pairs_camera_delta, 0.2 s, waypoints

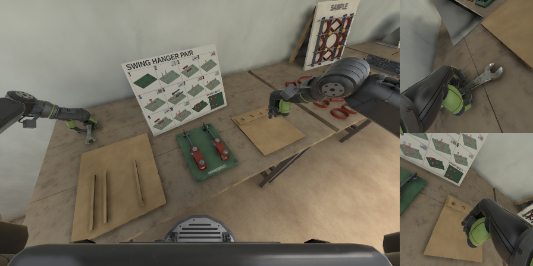R 269 -64 501, 2 65 76, -24 -73 63, 0, tips 21 44 80, 17 47 124, 6 44 75, -10 40 66, -22 38 60. L -516 -13 633, 2 63 77, -86 41 -32, 4, tips 20 -33 106, 21 -59 108, 7 -45 63, -10 -43 56, -22 -42 51. Base. Head 0 50. Camera 463, 0 -64 -77

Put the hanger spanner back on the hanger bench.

R: position x=+0 y=+0 z=+0 thumb thumb_x=+0 thumb_y=+0 thumb_z=+0 index index_x=+0 index_y=+1 index_z=+1 middle middle_x=+0 middle_y=+0 middle_z=+0 ring ring_x=+0 ring_y=+0 ring_z=+0 little little_x=+0 little_y=+0 little_z=+0 | L: position x=+0 y=+0 z=+0 grip=-4 thumb thumb_x=+1 thumb_y=-4 thumb_z=-1 index index_x=+0 index_y=+5 index_z=-2 middle middle_x=+0 middle_y=+0 middle_z=+1 ring ring_x=+1 ring_y=+0 ring_z=+0 little little_x=+1 little_y=+1 little_z=+1 | base forward=+0 left=+0 turn_left=+0.0
